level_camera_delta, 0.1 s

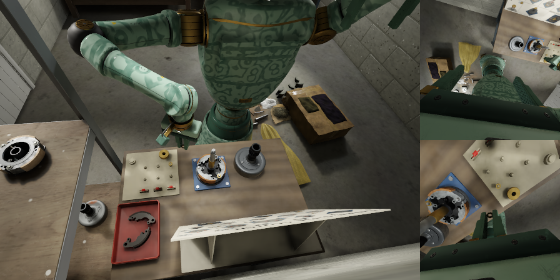R -56 582 370, -1 100 0, -95 -1 30, 13. L 365 204 462, 0 100 -3, -99 -1 -14, 110. Base. Camera 1527, 5 83 56, 100 -6 0

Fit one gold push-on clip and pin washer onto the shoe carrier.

R558499518500529499487 L500500499 B500500500
